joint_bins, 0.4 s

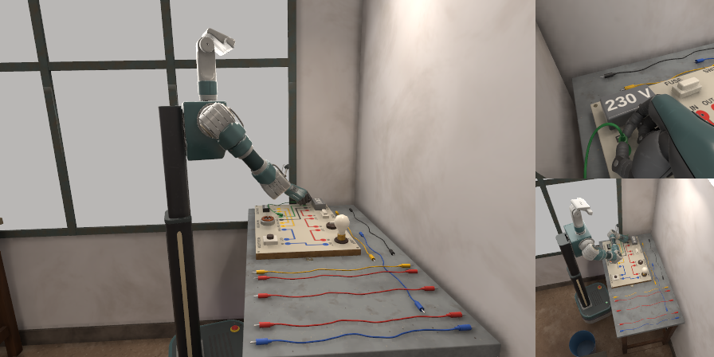R joints 40 -6 -82 71 -12 -87 147, 540 189 846, 50 37 -79, 60 -80 0, 2, tips 19 34 107, 18 57 109, 6 46 62, -10 44 56, -22 42 50. Torso joints 788. Base. Camera -75 -1246 1323, 27 94 -22, 96 -28 -2

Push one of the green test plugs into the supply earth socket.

127 127 128 126 127 129 129 0 128 128 128 128 128 127 128 128 128 128 128 128 128 128 128 128 128 128 128
